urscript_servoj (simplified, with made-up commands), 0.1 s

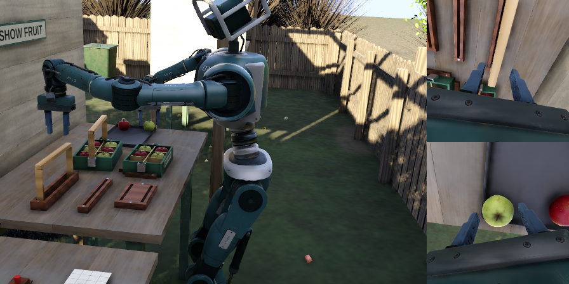R joints 97 76 -125 73 -79 64 -113, 405 -574 46, -1 0 -100, 96 29 -1, 72. L joints 89 21 -79 55 83 -98 -62, 605 173 216, 0 0 -100, 99 -11 0, 46. Torso joints 449. Base. Camera 90 1670 685, 0 -95 -31, -100 -1 5
right: servoj([1.6933, 1.3331, -2.1798, 1.2774, -1.3857, 1.1212, -1.9715])
right: rq_move(89)
left: servoj([1.5598, 0.3648, -1.3871, 0.9643, 1.4544, -1.7125, -1.0893])
left: rq_move(148)
set_torso([0.449])
set_base([0.000, 0.000, 0.0000])

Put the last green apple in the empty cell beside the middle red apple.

right: servoj([1.6939, 1.3340, -2.1794, 1.2781, -1.3861, 1.1218, -1.9713])
right: rq_move(135)
